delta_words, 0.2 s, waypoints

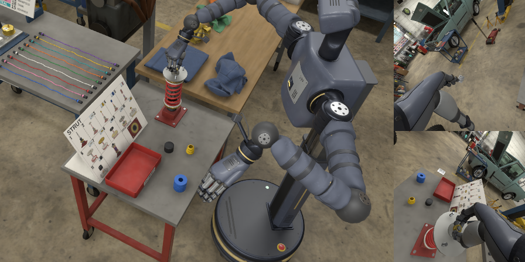R 40 1194 1400, 1 100 1, -62 1 -79, 11, tips 16 34 124, 23 59 125, 7 61 125, -10 43 56, -22 42 51. L 173 961 624, 0 100 0, 87 0 50, 96, tips 15 12 123, 21 -106 124, 4 -106 125, -13 -107 122, -28 -104 102. Base. Camera 1512, 9 76 65, 99 -11 0

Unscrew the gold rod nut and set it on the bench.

R left 2 away 2 ccw 19 close 11t498513495i499494498m499493497r500499500l501500500 L left 1 up 1 away 1 B500500500
